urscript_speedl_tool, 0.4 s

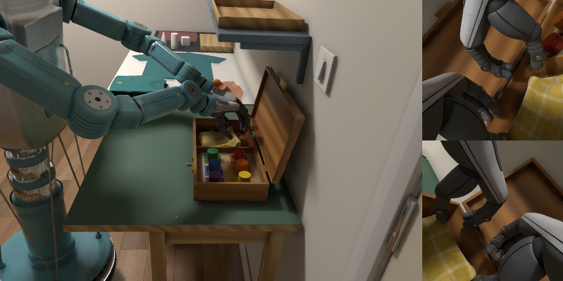R 104 503 933, 41 91 2, 80 -37 47, 33, tips 15 23 124, 21 71 125, 4 71 125. L 105 516 1023, 41 91 2, -85 37 38, 28, tips 15 -25 124, 21 -69 125, 4 -69 125. Base. Camera 583, 2 50 87, 100 -5 0

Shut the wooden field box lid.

speedl(in_tool([-0.023, -0.101, -0.079, 0.18, 0.16, -0.46]), a=5) # right
rq_move(148) # right
set_thumb([0.000, 0.000, 0.000]) # right
set_index([0.000, 0.000, 0.000]) # right
set_middle([0.000, 0.000, 0.000]) # right
speedl(in_tool([-0.017, 0.016, -0.095, -0.01, 0.02, -0.08]), a=5) # left
rq_move(180) # left
set_thumb([0.000, 0.000, 0.000]) # left
set_index([0.000, 0.000, 0.000]) # left
set_middle([0.000, 0.000, 0.000]) # left
set_base([0.000, 0.000, 0.000])
